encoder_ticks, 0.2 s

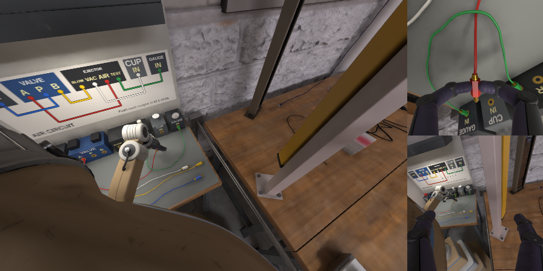R joints 80 117 -38 143 -26 47 -136, 241 -256 544, 45 78 -44, 76 -59 -27, 126, tips 0 -74 146, 0 74 147. L joints -7 -2 23 118 10 -92 -109, 320 426 78, 31 14 -94, -25 97 7, 8, tips 0 13 130, 0 -12 131. Torso joints 647. Base. Head 27 51. Camera 80 33 671, 56 29 -78, 45 -89 0
2963,3384,1616,3680,1754,2577,500,126,0,-74,146,0,74,147,1972,2030,2305,3394,2167,1006,809,8,0,13,130,0,-12,131,647,0,0,2048,2355,2627

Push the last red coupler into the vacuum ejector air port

2963,3384,1616,3680,1754,2577,500,126,0,-74,146,0,74,147,1981,2045,2338,3374,2198,985,859,0,0,1,122,0,7,119,647,0,0,2048,2355,2627
